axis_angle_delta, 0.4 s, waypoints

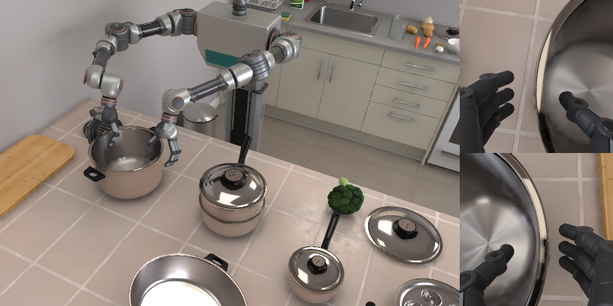R 798 -240 143, 50 4 -86, 8 -100 0, 55, tips 0 -37 145, 23 36 147, 0 35 147, -23 36 147. L 777 24 142, 49 4 -87, 8 -100 0, 56, tips 0 38 145, 23 -35 146, 0 -35 146, -23 -35 146. Base. Camera 1796 743 1182, -71 -31 -63, -43 90 5

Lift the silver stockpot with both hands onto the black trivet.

right position: -0.4 0.2 -0.1; rotation: 0.15 0.29 -0.95 0.5; gripper: 5.6; thumb: 0.0 -0.1 0.0; index: 0.0 0.0 0.0; middle: 0.0 0.0 0.0; ring: 0.0 0.0 0.0
left position: -0.3 0.1 0.1; rotation: 0.00 0.00 -1.00 0.5; gripper: 5.6; thumb: 0.0 0.0 -0.1; index: 0.0 0.0 0.0; middle: 0.0 0.0 0.0; ring: 0.0 0.0 0.0
base: 0.0 0.0 0.0
